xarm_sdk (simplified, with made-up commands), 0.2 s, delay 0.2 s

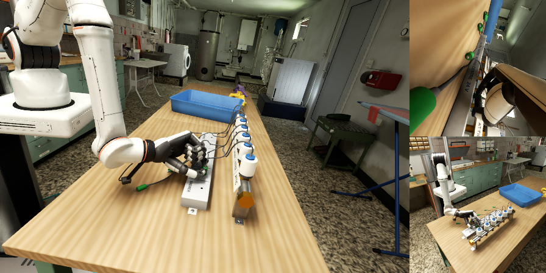R 633 -180 52, 90 -24 -37, 31 94 13, 0, tips 22 52 154, 26 80 156, 9 65 88, -15 61 79, -32 59 72. Base. Camera 538 -714 421, 12 90 -42, 99 -7 12
arm.set_servo_cartesian([633.4, -179.6, 52.2, 160.7, 66.6, 144.2])
arm.set_gripper_position(0)
arm.move_thumb(21.7, 52.3, 153.7)
arm.move_index(25.9, 79.6, 156.3)
arm.move_middle(9.3, 64.6, 88.4)
arm.move_ring(-14.8, 60.9, 79.0)
arm.move_little(-31.6, 59.3, 72.0)
base.move(0.0, 0.0, 0.0)

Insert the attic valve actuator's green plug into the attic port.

arm.set_servo_cartesian([632.8, -179.4, 45.1, 165.1, 67.2, 148.2])
arm.set_gripper_position(1)
arm.move_thumb(28.7, 78.3, 139.7)
arm.move_index(31.5, 54.4, 140.4)
arm.move_middle(9.3, 64.6, 88.5)
arm.move_ring(-15.1, 60.9, 78.7)
arm.move_little(-30.8, 59.2, 72.2)
base.move(0.1, 0.0, 0.0)
